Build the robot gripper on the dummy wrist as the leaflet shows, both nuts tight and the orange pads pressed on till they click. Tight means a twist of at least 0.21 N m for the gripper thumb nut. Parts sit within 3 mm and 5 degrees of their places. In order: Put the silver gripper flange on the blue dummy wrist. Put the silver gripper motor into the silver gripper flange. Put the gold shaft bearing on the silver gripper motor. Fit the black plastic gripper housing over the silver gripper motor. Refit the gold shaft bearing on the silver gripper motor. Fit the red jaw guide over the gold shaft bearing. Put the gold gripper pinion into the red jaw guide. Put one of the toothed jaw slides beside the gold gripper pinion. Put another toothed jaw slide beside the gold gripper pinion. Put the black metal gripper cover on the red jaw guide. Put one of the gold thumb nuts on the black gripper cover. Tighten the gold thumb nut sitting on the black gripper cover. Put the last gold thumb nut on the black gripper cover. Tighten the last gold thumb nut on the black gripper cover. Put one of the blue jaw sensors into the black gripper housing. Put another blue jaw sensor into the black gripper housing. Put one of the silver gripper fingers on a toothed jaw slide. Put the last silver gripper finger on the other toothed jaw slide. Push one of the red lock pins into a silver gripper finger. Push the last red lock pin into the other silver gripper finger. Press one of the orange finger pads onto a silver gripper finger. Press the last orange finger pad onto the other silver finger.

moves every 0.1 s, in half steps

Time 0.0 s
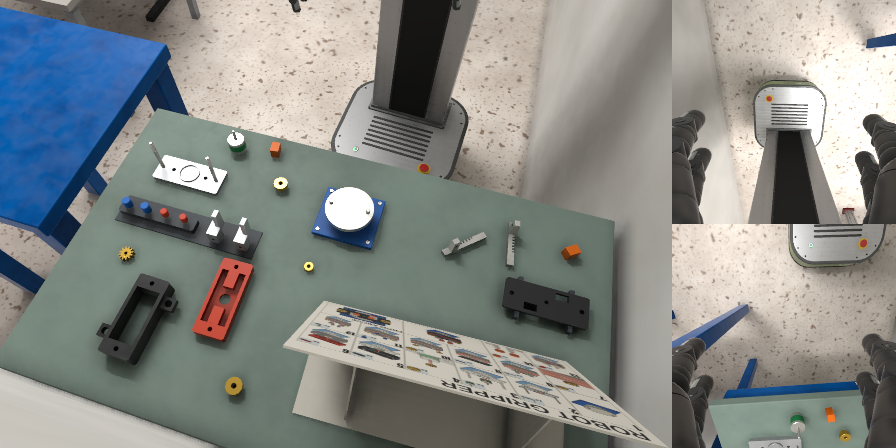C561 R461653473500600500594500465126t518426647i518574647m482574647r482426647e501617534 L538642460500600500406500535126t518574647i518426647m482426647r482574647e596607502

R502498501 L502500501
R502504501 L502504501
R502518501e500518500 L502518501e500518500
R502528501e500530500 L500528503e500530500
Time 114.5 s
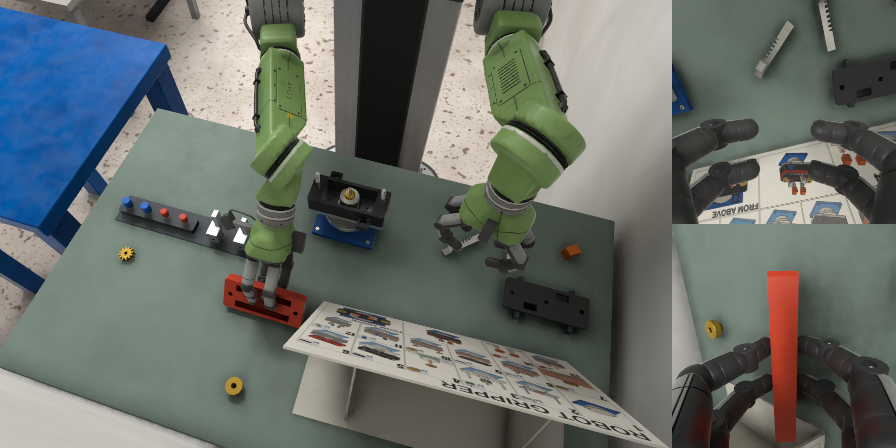C561 R467690322484582445523557579016t518485645i518517646m482516646r482484646e472633433 L552662332500600500585500448037t518527631i518473630m482473631r482527630e562611408

Rt500496500i500503499m500503499r500497499
Rt500490501i500511500m500511500r500490500
Rt500485501i500519500m500519500r500485501
Rt500487501i500519500m500519500
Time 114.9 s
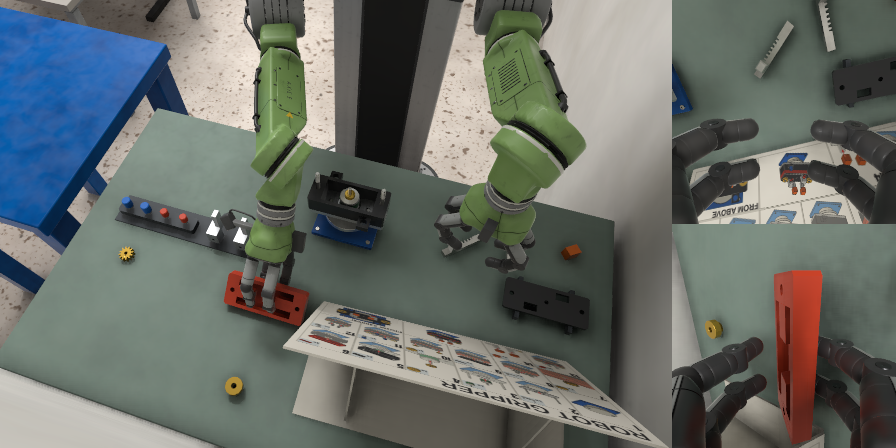C561 R467690322484582445523557579041t518473646i518530646m482530646r482473646e472633434 L552662332500600500585500448037t518527631i518473630m482473631r482527630e562611407

Ri500515499m500515499r500491500
Rm500509500r500496500
Rm500504500
Rt500499500i500499500m500500501
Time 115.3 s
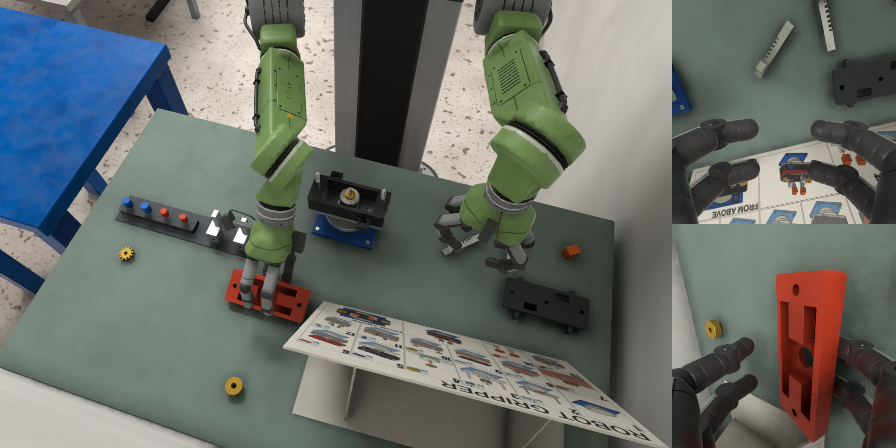C561 R467690322484582445523557579058t518468647i518542646m482542646r482468646e472633434 L552662332500600500585500448037t518527631i518473630m482473631r482527630e562611407

Ri500496500m500497500
Ri500494500m500495500
Ri500493500m500493500
Ri500493500m500493500
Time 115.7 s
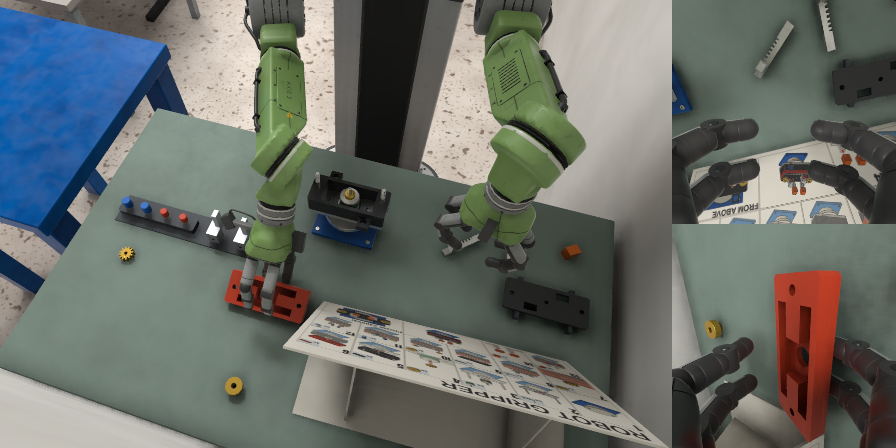C561 R467690322484582445523557579054t518467647i518538646m482538646r482467646e472633434 L552662332500600500585500448037t518527631i518473630m482473631r482527630e562611407

Ri500493500m500493500
Rm500494500
Rt500498500i500497500m500497500r500498500
R500498503507500498500t500492500i500504501m500504501r500492500
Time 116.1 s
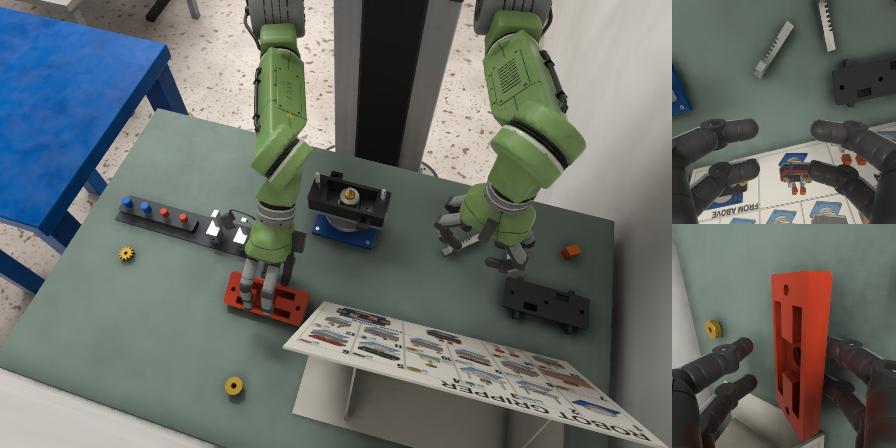C561 R467690322484582446523557579051t518466647i518534646m482533646r482467646e472633434 L552662332500600500585500448037t518527631i518473630m482473631r482527630e562611407

R500496503516500495500t500487500i500513501m500513501r500487500
R499496504525500491500t500486500i500518500m500518500r500485500
R501496506530500491500i500516499m500517499
R501494506533500490500i500512499m500512499
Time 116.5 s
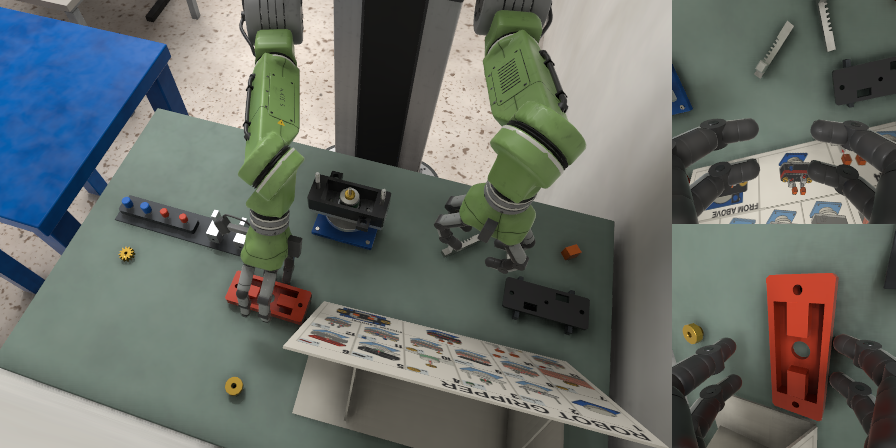C561 R468690323489592462526539588083t518452647i518551647m482551647r482452647e471630426 L552662332500600500585500448037t518527631i518473630m482473631r482527630e562611407

R501496506536500490500i500503499m500503499r500498500
R501498506537500488500i500497500m500497500
R501496506534502489500i500495500m500495500
R502496504533500490500
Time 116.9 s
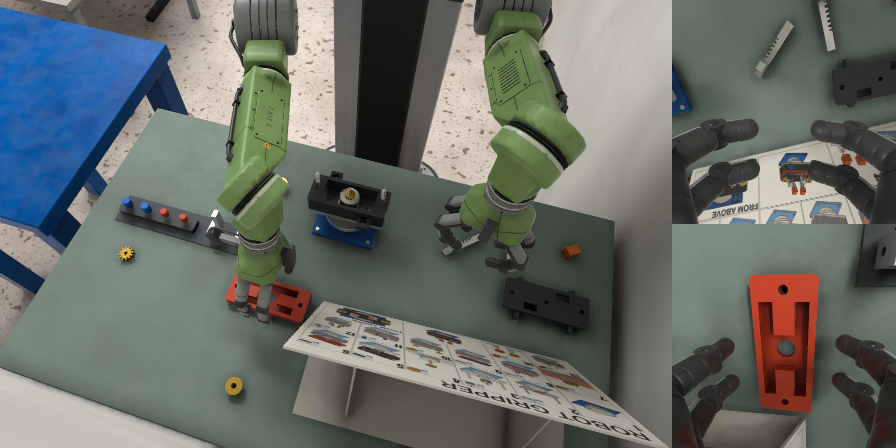C561 R468690325496599488529513595083t518451647i518551646m482551647r482451647e470623411 L552662332500600500585500448037t518527631i518473630m482473631r482527630e562611408

R500498503530500491500
R499496504519500495500i500499500
R499496504507500498500m500499500
hold
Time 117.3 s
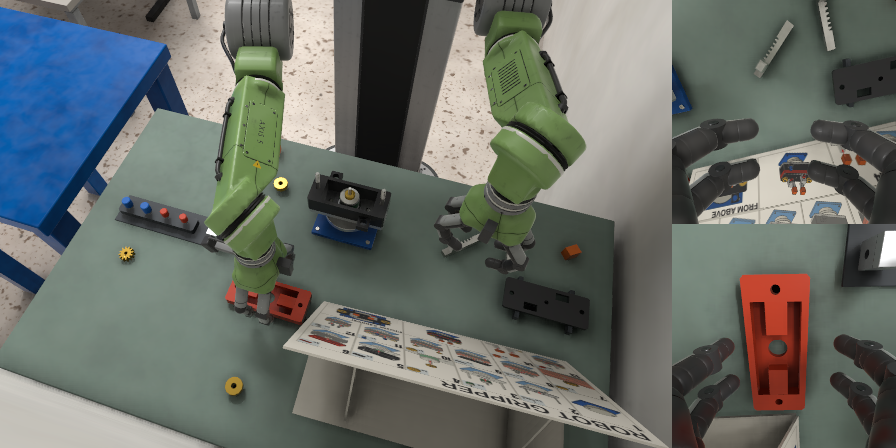C561 R468690325500600500529500596083t518451647i518550646m482549647r482451647e469617403 L552663332500600500585500448037t518527631i518473630m482473631r482527630e562611408

hold
hold
hold
hold
R499502502
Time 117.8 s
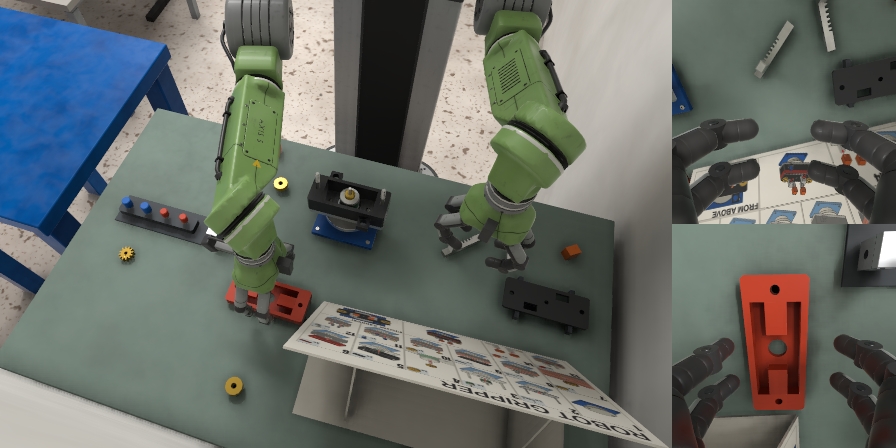C561 R468689325500600500529500596083t518451647i518550646m482549647r482451647e469617402 L552662332500600500585500448037t518527631i518473630m482473631r482527630e562611408

hold
hold
R497508498
R495518494500502500500
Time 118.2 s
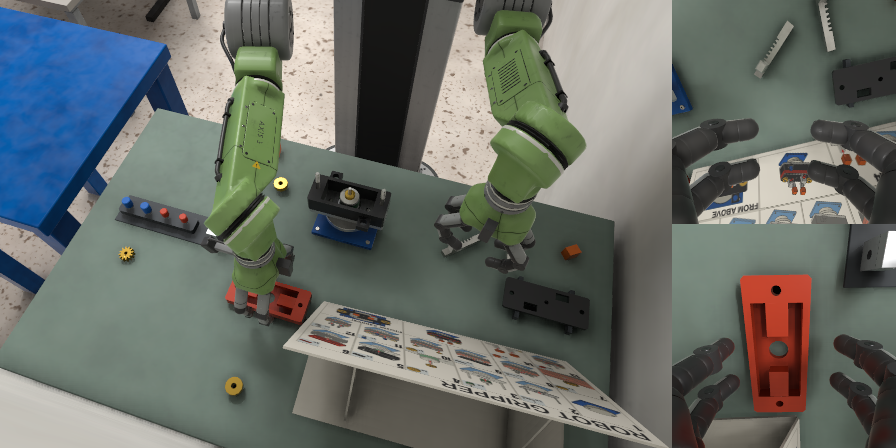C561 R468691325500600500529500596083t518451647i518550646m482549647r482451647e469617402 L552662332500600500585500448037t518527631i518473630m482473631r482527630e562611408

R496522495
R498520499t500502500i500497500m500497500r500503500
R500512503t500508500i500491500m500492500r500508500
R500506503t500511500i500487500m500488500r500512500
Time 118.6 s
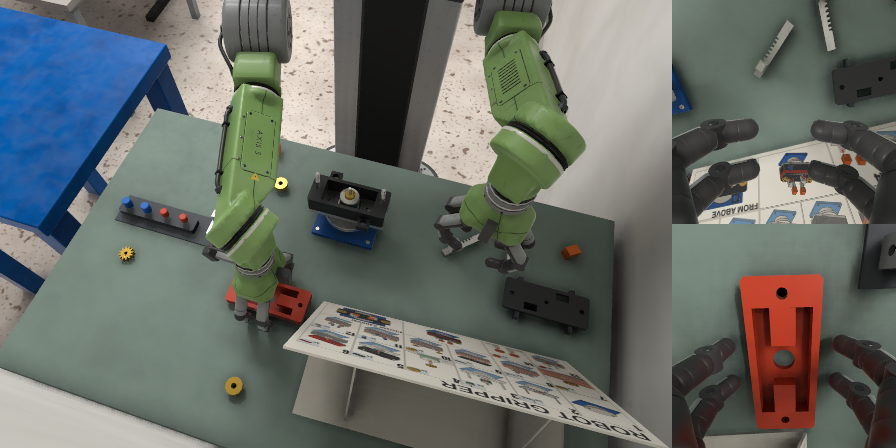C561 R467695324500600500530500596078t518453647i518547646m482547647r482453647e469616400 L552663332500600500585500448037t518527631i518473630m482473631r482527630e562611408

Rt500510500i500488500m500488500r500512500
Rt500508500i500489500m500489500r500511500
Rt500504500i500495500m500495500r500505500
Rt500505500i500496500m500495500r500499500
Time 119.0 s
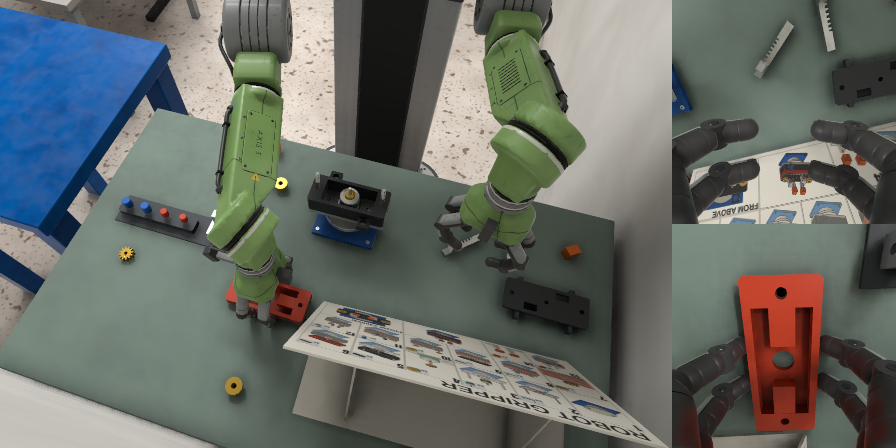C561 R467696324500600500530500596055t518464647i518535647m482535647r482464647e469616400 L552662332500600500585500448037t518527631i518473630m482473631r482527630e562611408

Rt500505499i500493499m500492499r500508499
Rt500514497i500479495m500479495r500522495
R500494503t500522494i500468490m500468490r500534490
R500480503r500532490
R504460508t500519495i500472492m500472492r500529492
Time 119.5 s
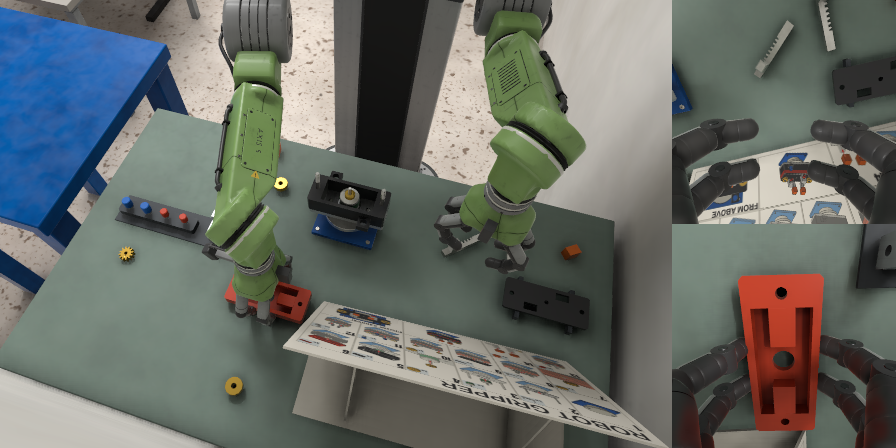C561 R467693324500600500529500596052t518466646i518534646m482534646r482466646e469616400 L552663332500600500585500448037t518527631i518473630m482473631r482527630e562611408

R516444528t501517496i500474493m500474493r500526493
R533432546t501516497i500476494m500476494r500524494
R549426558t500515497i500477494m500477494r500523494
R560422562i500478494m500478494
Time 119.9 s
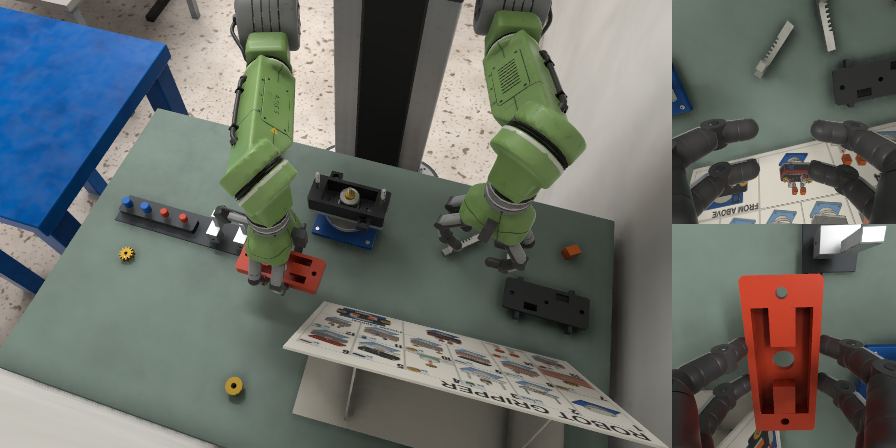C561 R476678334500600499530501596052t518465646i518534646m482534646r482465647e472620411 L552662332500600500585500448037t518527631i518473630m482473631r482527630e562611408

R571424558t500514497i500479495r500522495
R579430551m500479495
R576438542r500521495
R570446534
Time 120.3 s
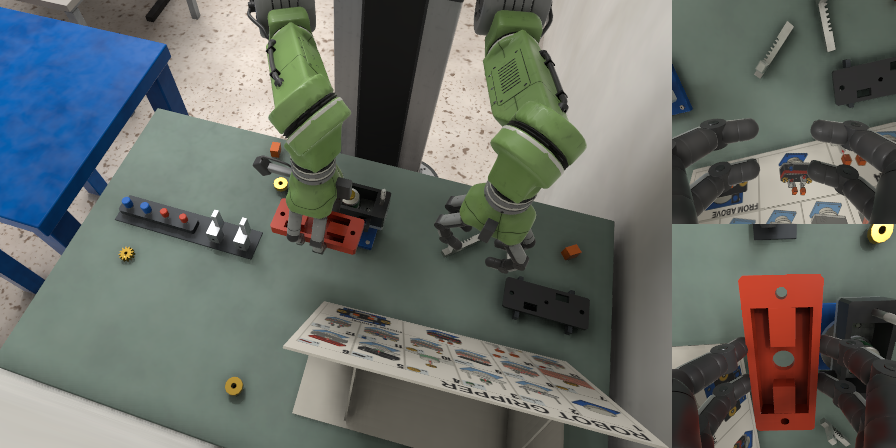C561 R492664345500600499530501596052t518465646i518534646m482534646r482465647e477619419 L552663332500600500585500448037t518527631i518473630m482473631r482527630e562611407

R553460526
R536474518
R517486511
R504494505
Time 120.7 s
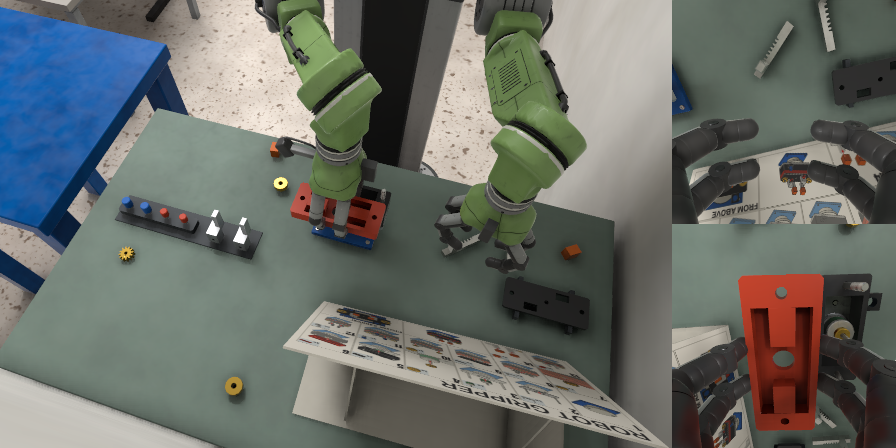C561 R498659348500600500530501596052t518465646i518534646m482534646r482465647e479617420 L552662332500600500585500448037t518527631i518473630m482473631r482527630e562611407

R500498503
hold
R501498506
R506496525500498500500
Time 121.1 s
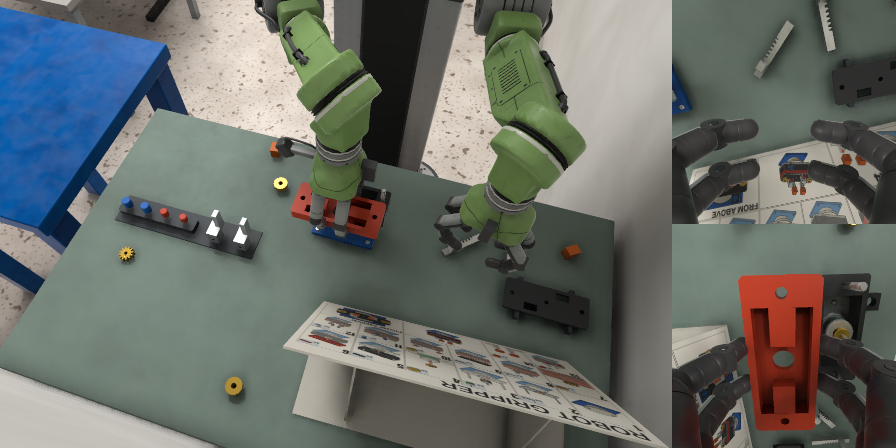C561 R499660348500600500529500596052t518465646i518534646m482534646r482465647e479617420 L552663332500600500585500448037t518527631i518473630m482473631r482527630e562611408

R513496545
R516498564
R519500570500500497500
R517506559
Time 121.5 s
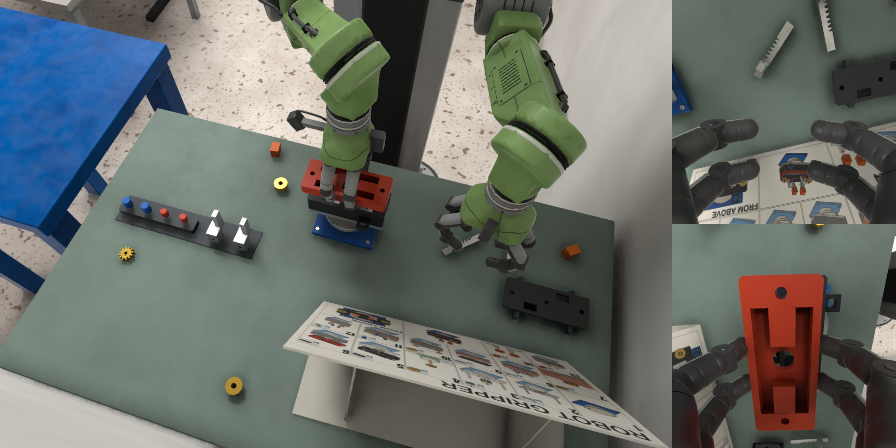C561 R502660362501600499529501596052t518465646i518534646m482534646r482465647e478620431 L552662332500600500585500448037t518527631i518473630m482473631r482527630e562611408

R511510541
R504508521
hold
hold
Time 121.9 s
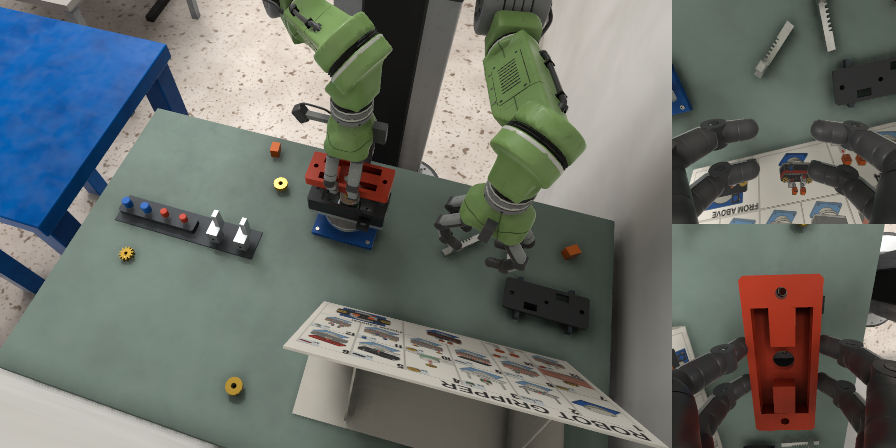C561 R503661365501600500529500596052t518465646i518534646m482534646r482465647e477622435 L552663332500600500585500448037t518527631i518473630m482473631r482527630e562611407

hold
hold
R501502506
R502506504
